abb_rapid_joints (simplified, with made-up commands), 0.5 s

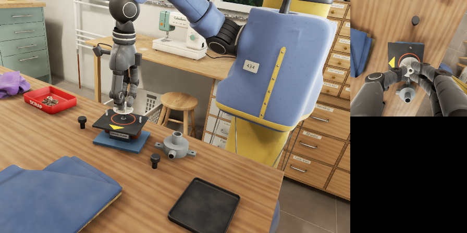R joints 135 34 -128 105 -73 33 -48, 736 -239 941, -4 -3 -100, -93 -36 5, 5, tips 0 -14 176, 15 14 177, -15 13 177. Torso joints 458. Camera 1272 257 1285, -77 -45 -46, -55 83 11
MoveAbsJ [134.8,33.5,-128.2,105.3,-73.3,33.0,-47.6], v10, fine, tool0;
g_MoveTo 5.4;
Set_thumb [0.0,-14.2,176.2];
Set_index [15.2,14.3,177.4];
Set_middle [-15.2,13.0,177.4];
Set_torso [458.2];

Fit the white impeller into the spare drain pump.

MoveAbsJ [133.9,33.8,-127.7,105.8,-73.2,32.0,-43.4], v20, fine, tool0;
g_MoveTo 0.0;
Set_thumb [0.0,-7.6,173.8];
Set_index [15.2,9.9,175.3];
Set_middle [-15.2,8.2,175.4];
